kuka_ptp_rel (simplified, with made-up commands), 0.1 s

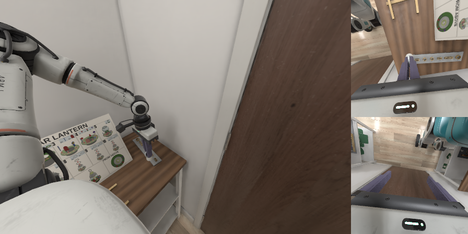R joints 153 69 -115 122 -53 108 -126, 295 -304 376, 0 0 -100, 0 100 0, 128. L joints -19 124 -6 119 109 -51 23, 351 405 139, 1 -1 -100, 7 100 -1, 5. Torso joints 398. Base. Head 40 32. Camera 138 58 589, 65 55 -53, 64 -77 0

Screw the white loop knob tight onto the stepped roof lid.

R: PTP_REL {A1 0.00, A2 -0.09, A3 0.02, A4 -0.03, A5 0.05, A6 -0.02, A7 0.04}
L: PTP_REL {A1 8.10, A2 1.09, A3 -6.41, A4 0.47, A5 2.36, A6 -2.09, A7 -2.29}
L: GRIP(0.4)
